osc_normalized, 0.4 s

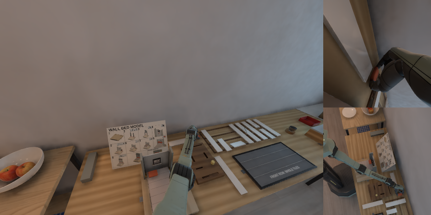R 564 -686 17, -19 -68 -71, 97 -26 -1, 32, tips 19 20 149, 20 91 150, 8 53 86, -14 48 76. Base. Head -30 33. Camera 107 -44 796, 73 -41 -55, -50 -87 0

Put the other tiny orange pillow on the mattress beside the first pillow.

[0.001, -0.002, 0.130, 0.000, 0.000, 0.000, 0.69, 0.001, 0.010, 0.000, 0.001, -0.010, -0.001, 0.000, 0.001, -0.038, 0.000, 0.009, -0.027, 0.000, 0.000, 0.000, 0.000, 0.000]
